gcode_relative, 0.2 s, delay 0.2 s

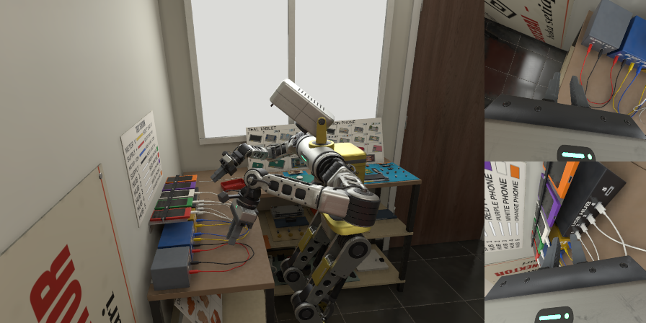R 505 -193 173, 79 34 -51, -24 -59 -77, 21. L 447 370 205, 43 6 -90, 14 -99 0, 21. Base. Camera 448 1152 740, -6 -94 -34, -99 8 -6

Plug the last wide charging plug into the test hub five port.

T1 G91 G1 X-11.4 Y-17.7 Z2.8 A-5.7 B4.3 C-4.1 S20.5
